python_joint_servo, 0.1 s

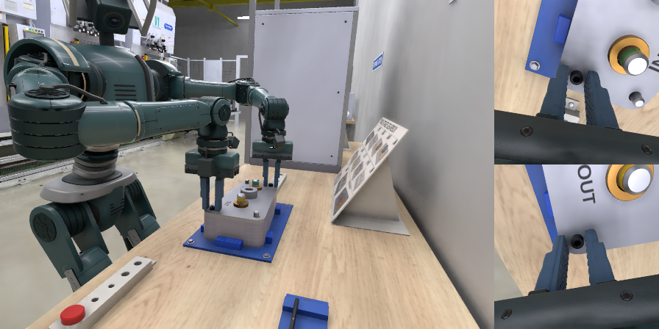R joints 75 42 -82 113 -101 93 -21, 408 -147 87, 0 0 -100, 100 1 0, 19. L joints 89 23 -97 86 -91 82 -18, 498 76 86, 0 -1 -100, -99 -15 0, 19. Torso joints 420. Base. Camera 655 -733 338, -27 93 -24, 96 28 3
right.servo_j([1.308, 0.729, -1.424, 1.967, -1.763, 1.623, -0.367])
right.gripper.move(0.019)
left.servo_j([1.548, 0.400, -1.701, 1.492, -1.581, 1.425, -0.322])
left.gripper.move(0.019)
torso.move(0.420)
base.move(0.000, 0.000, 0.000)

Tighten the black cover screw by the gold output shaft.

right.gripper.move(0.000)
left.gripper.move(0.000)
